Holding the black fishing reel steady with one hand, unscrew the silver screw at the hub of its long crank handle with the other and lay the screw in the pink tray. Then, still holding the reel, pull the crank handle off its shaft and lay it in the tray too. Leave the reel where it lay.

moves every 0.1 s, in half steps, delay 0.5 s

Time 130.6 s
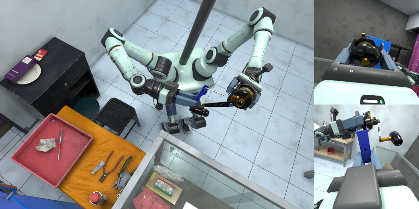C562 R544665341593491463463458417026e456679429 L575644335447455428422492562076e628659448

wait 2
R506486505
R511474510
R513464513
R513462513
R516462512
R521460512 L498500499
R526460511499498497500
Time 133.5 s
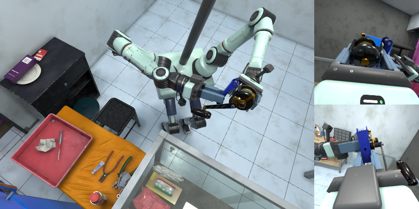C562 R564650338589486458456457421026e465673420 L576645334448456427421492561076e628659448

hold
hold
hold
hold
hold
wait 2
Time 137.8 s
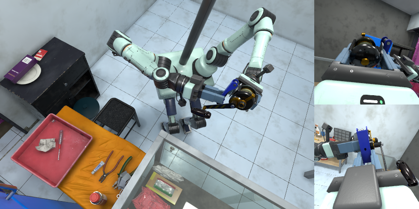C562 R564650338589485458456457421026e465673419 L576645334448456427421492561076e628659448

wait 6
R487500509503498504500
R466498523503496504500
R439494541504494504500
R419492551507494504500
R396498549514500503500
R381510542522508500500
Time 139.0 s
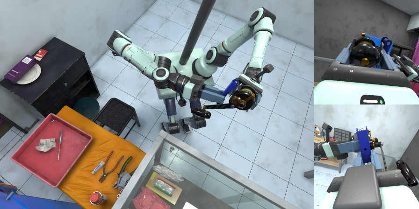C562 R564650338589485458456457421026e465673419 L576645334448456427421492561076e628659448

R370522532529518496500
R367528526532526494500e501512616
R365532520533530492500e516506613
R366536519535532493500e528502605
R364536518535532493500e536498594
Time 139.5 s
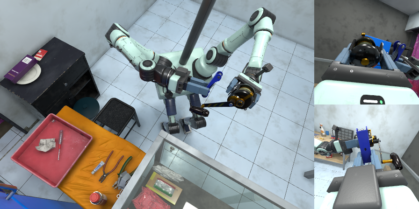C562 R549649346591490459458461418026e461674431 L575644335447455428422492562076e628659448

R364536518535532493500
R363536519535532493500
R363536519535532493500
R363538519535532493500
R366540519535532493500
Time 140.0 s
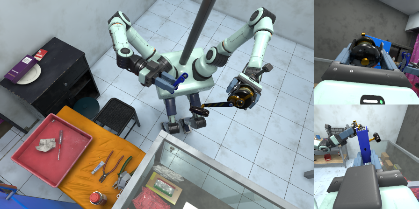C562 R521656351581498441442482421026e461676455 L575644335447455428422492562076e628659448

R370544514535532493500
R380550508537534494500
R393560500537534494500
R405568493535534493500
R417578483535532493500
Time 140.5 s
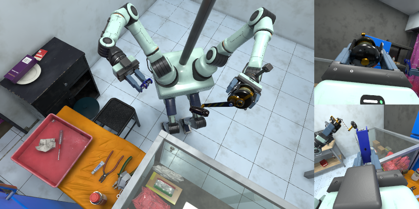C562 R493663354565511425424504435026e470675469 L575644335447455428422492562076e628659448

R429584476535532493500e529466459
R443594465535532493500
R456602458535534493500
R468612451535534493500
R478618445537532494500
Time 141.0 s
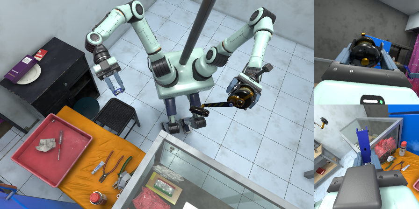C562 R469675355547529417412522458026e477670469 L575644335447455428422492562076e628659448

R487624440537532494500
R491626437535532493500
R493626438535534493500
R495626437535534493500
R495626437534534494500
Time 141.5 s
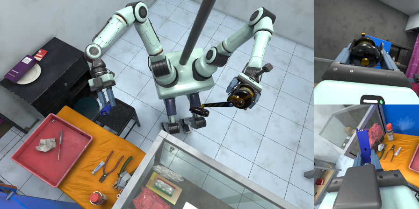C562 R459696347530548417407535487026e482663459 L575644335447455428422492562076e628659448

R495628437534532494500
R494628439534532494500
R493626441535532493500
R493626441535532493500
R496624440535532493500
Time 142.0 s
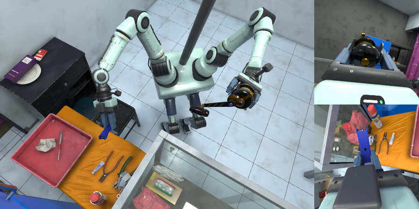C562 R457722333514567427410539518026e485659439 L575644335447455428422492562076e628659448

R498626441534532494500
R499626444529530494500
R498624454522522495500
R497618465515516496500
R496606476
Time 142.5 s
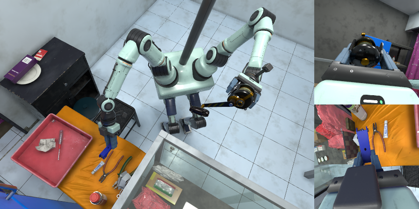C562 R456749321503583445419535548026e488662412 L575644335447455428422492562076e628659448

R500592482
R499572488
R499556493
R500534496
hold
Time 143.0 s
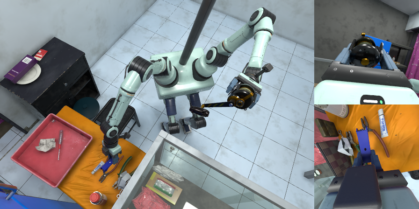C562 R455775310498592461431527567026e490676386 L575644335447455428422492562076e628659448

hold
hold
hold
hold
hold
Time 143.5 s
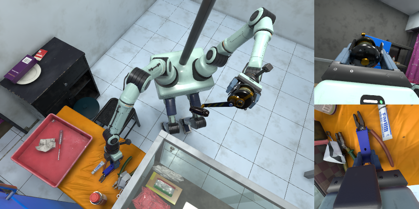C562 R455788308498592462431527568026e488685378 L575644335447455428422492562076e628659448

hold
hold
hold
hold
hold
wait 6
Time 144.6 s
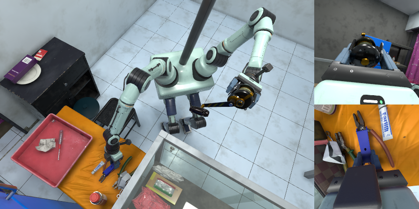C562 R455788308498592462431527568026e488685378 L575644335447455428422492562076e628659448

hold
hold
hold
hold
hold
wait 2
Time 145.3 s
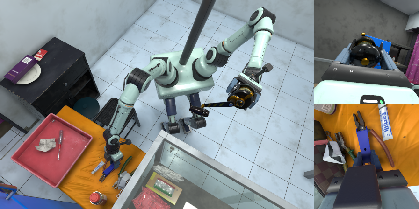C562 R455788308498592462431527568026e488685378 L575644335447455428422492562076e628659448

hold
hold
hold
hold
hold
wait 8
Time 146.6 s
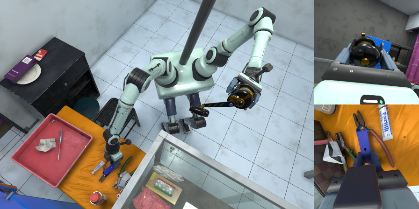C562 R455788308498592462431527568026e488685378 L575644335447455428422492562076e628659448

hold
hold
hold
hold
hold
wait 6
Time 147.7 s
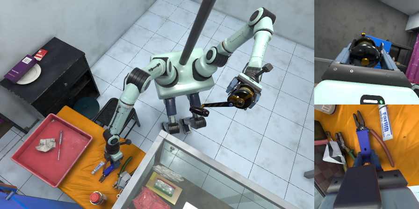C562 R455788308498592462431527568026e488685378 L575644335447455428422492562076e628659448

hold
hold
hold
hold
hold
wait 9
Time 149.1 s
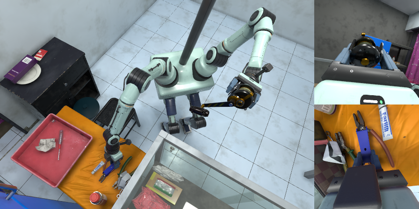C562 R455788308498592462431527568026e488685378 L575644335447455428422492562076e628659448

hold
hold
hold
hold
hold
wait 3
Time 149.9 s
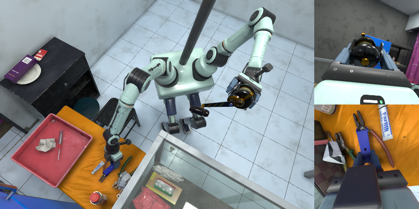C562 R455788308498592462431527568026e488685378 L575644335447455428422492562076e628659448

hold
hold
hold
hold
hold
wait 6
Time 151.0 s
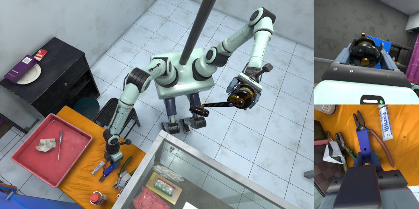C562 R455788308498592462431527568026e488685378 L575644335447455428422492562076e628659448

hold
hold
hold
hold
hold
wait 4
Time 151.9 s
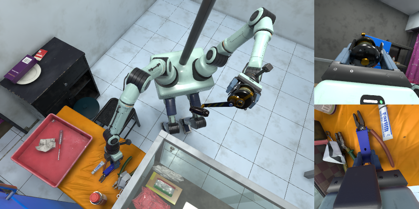C562 R455788308498592462431527568026e488685378 L575644335447455428422492562076e628659448

hold
hold
R500500500502500501512
hold
hold
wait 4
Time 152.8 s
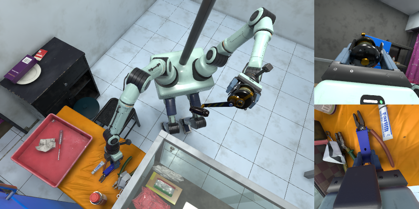C562 R455788308498592462431527568026e488685378 L575644335447455428422492562076e628659448

hold
hold
hold
hold
R498482504 L499500502500502500500
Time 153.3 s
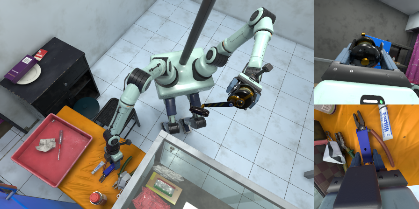C562 R455788308498593462431526568038e489685378 L575644335447455428422492562076e628659448

R499462506 L497500505500506500500
R500436509 L497502510500508500500
R503420513 L498502513498510499500
R509402518501504494500 L496506513499512497500
R519390525502510487500 L495506515499514497500
R534386535506516479500 L494506517499516497500
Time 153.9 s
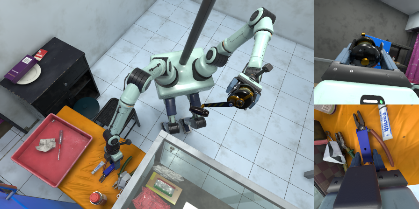C562 R455787308498593462431526568038e489685378 L575645335446456428422492563076e628659448

R545390540509522469500 L495506520501518498500
R554396544511526463500 L495508520502520496500
R556398545511528461500 L494510521502522496500
R558400544511528461500 L492512525500522496500
R558400544511528461500 L491512527500524496500
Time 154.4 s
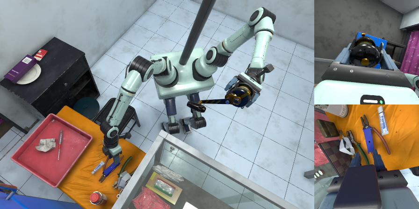C562 R457768312500593463434528570038e491676386 L574646338440457433428494569076e628659449

R557400542512526461500 L491512527501524494500
R557398542511526461500 L491512527501524494500
R557398542511526461500 L492512525500524496500
R558398544511528459500 L493514528502526496500
R560398545513526460500 L493512528502526496500
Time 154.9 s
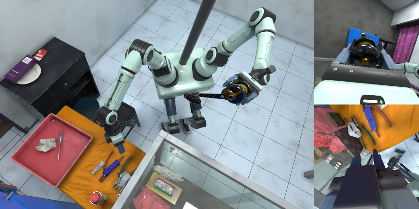C562 R468747321518593467457537582038e490666401 L573648342429459443439495579076e628659449

R562400546513526460500 L493512528502526496500
R565402550515524461500 L493512528500524496500
R566404552518522460500 L493514528500524496500
R568406556519520458500 L493512528500524496500
R570408557519518458500 L493512528501526494500
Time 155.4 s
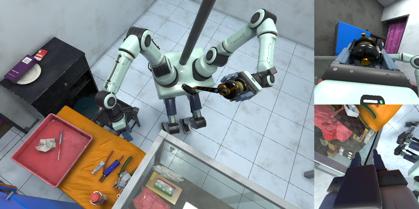C562 R480725330537587469486539591038e487661415 L571651348418463456454497589076e629659447

R575412561520516459500 L495512529501526494500
R575414564523514458500 L495512529503526495500
R578418568523510458500 L495514529502524496500
R578420568523510458500 L495514529502524496500
R579422570525508459500e492506556 L495512529500524496500
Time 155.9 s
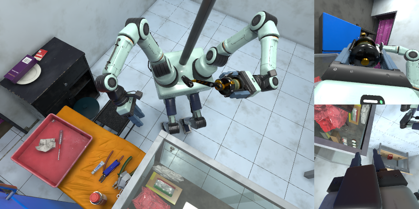C562 R494705340556577471511528595038e485659427 L570654354410467472471498596076e629660444

R579424570525508459500 L495512529500526496500
R579424570526506457500 L496512527502524496500
R579424570526506457500 L496512527502524496500
R577422569525506459500 L497510525502522496500
R577422569525508459500 L497510523502520496500
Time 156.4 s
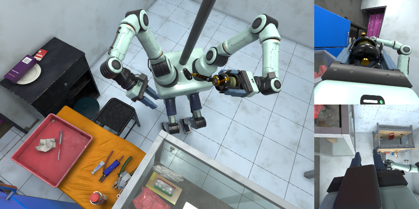C562 R510688354575562475526507596038e484659439 L568657360405471489489498599076e630661441

R576424567522508460500 L497508521502518496500
R575430561521508461500 L497508521501516498500
R579450543518506469500 L496506518501514498500
R581472522512504479500 L497506514501512498500
R576494504 L498504513501512498500
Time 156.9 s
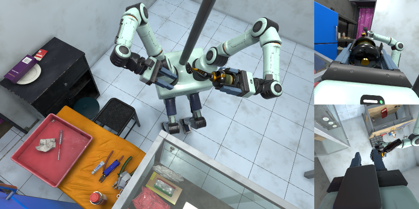C562 R526672369589541481529481594038e483661452 L568660366403475505506497600076e630662437

R563504495 L500504509501510498500
R540506495
L498500504
hold
hold
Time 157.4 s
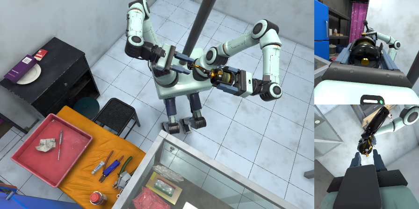C562 R543660378595523481527462588038e485663463 L567662369404478516517496598076e630663434

hold
hold
hold
hold
hold
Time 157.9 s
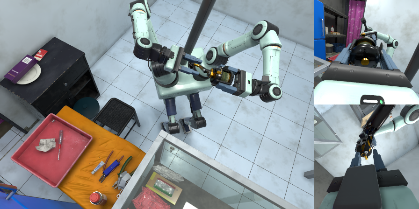C562 R549661378596522480527462588038e487663462 L567663371404479519520496598076e630663433

hold
hold
hold
hold
hold
hold
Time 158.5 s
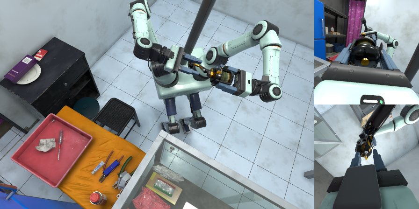C562 R549661378596522480527462588038e487663462 L567663371404479519520496598076e630663433

hold
hold
hold
hold
R511502496501500498481
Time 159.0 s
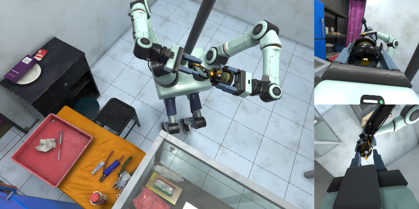C562 R549661378596522480527462588038e487663462 L567663370404479519520496598076e630663433

R521504493
R527506491498498499500
R524506492
hold
hold
